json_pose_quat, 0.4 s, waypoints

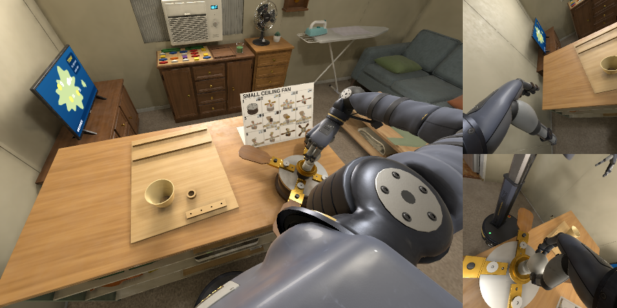R 235 -562 241, 2 -1 -100, -2 100 -1, 39, tips 14 18 124, 23 72 125, 6 73 125, -10 43 56, -22 42 51. L 380 332 484, 0 0 -100, -100 0 0, 96, tips 15 12 123, 21 -106 124, 4 -106 125, -13 -107 122, -28 -104 102. Base. Head -40 50. Camera 110 -49 762, 49 -41 -77, -64 -77 0
{"right": {"position": [0.235, -0.562, 0.241], "rotation": [0.012, -0.008, 1.000, -0.006], "gripper": 0.039, "thumb": [0.014, 0.018, 0.124], "index": [0.023, 0.072, 0.125], "middle": [0.006, 0.073, 0.125], "ring": [-0.010, 0.043, 0.056], "little": [-0.022, 0.042, 0.051]}, "left": {"position": [0.380, 0.332, 0.484], "rotation": [0.000, 0.707, -0.707, 0.000], "gripper": 0.096, "thumb": [0.015, 0.012, 0.123], "index": [0.021, -0.106, 0.124], "middle": [0.004, -0.106, 0.125], "ring": [-0.013, -0.107, 0.122], "little": [-0.028, -0.104, 0.102]}, "base": [0.000, 0.000, 0.000], "head": [-0.695, 0.880]}

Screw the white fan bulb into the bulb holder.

{"right": {"position": [0.233, -0.561, 0.240], "rotation": [0.012, 0.381, 0.924, -0.011], "gripper": 0.024, "thumb": [0.018, 0.032, 0.122], "index": [0.022, 0.066, 0.124], "middle": [0.005, 0.067, 0.124], "ring": [-0.010, 0.042, 0.056], "little": [-0.021, 0.041, 0.051]}, "left": {"position": [0.379, 0.331, 0.484]}, "head": [-0.694, 0.880]}
